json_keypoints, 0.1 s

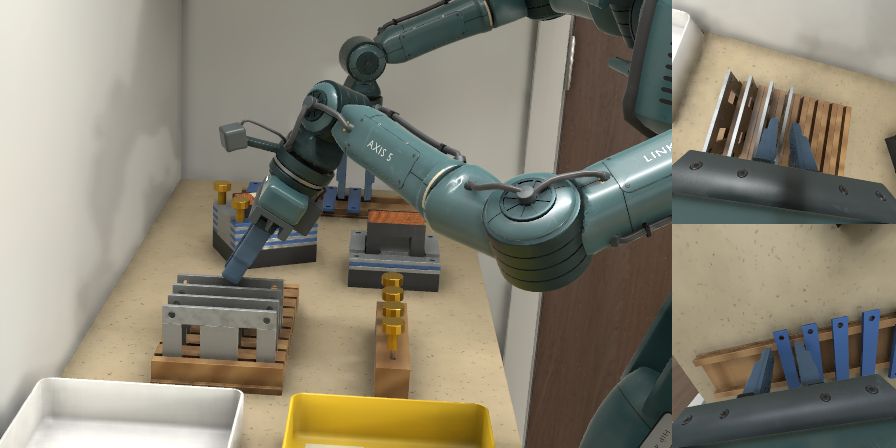R 361 -535 43, 0 -1 -100, 98 -18 0, 30. L 574 -55 101, 49 -9 -87, -17 -99 0, 17. Base. Camera 646 1118 553, -15 -94 -32, -99 14 5
{"right": {"points": [361.3, -533.2, 162.8, 336.9, -530.3, 42.8, 385.9, -539.1, 42.9]}, "left": {"points": [514.7, -45.1, 204.9, 570.7, -73.7, 101.0, 576.9, -37.3, 100.9]}, "base": [0.0, 0.0, 0.000]}

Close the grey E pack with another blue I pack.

{"right": {"points": [365.0, -518.1, 153.8, 339.7, -517.4, 33.9, 388.6, -526.1, 33.8]}, "left": {"points": [514.8, -45.0, 184.9, 570.7, -73.7, 81.0, 576.9, -37.3, 80.9]}, "base": [0.1, 0.0, 0.000]}
